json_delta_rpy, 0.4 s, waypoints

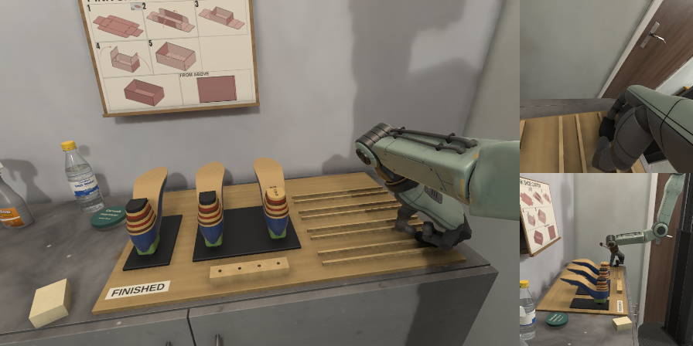R 367 -247 21, 7 -13 -99, -88 -47 0, 24, tips 22 25 129, 22 84 131, 8 52 89, -14 48 80. Base. Camera 144 282 423, 80 -41 -43, -47 -88 -5

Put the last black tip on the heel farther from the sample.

{"arm": {"position": {"x": 2.9, "y": 5.3, "z": 12.0}, "rotation": {"roll": 0.0, "pitch": 0.0, "yaw": 3.0}, "grip": 0.06, "thumb": {"thumb_x": 1.2, "thumb_y": 9.6, "thumb_z": -2.6}, "index": {"index_x": 2.0, "index_y": -7.7, "index_z": -3.3}, "middle": {"middle_x": 0.0, "middle_y": 0.0, "middle_z": -4.0}, "ring": {"ring_x": 0.0, "ring_y": 0.0, "ring_z": -4.0}}, "base": {"forward": 0.1, "left": 0.0, "turn_left": 0.0}}
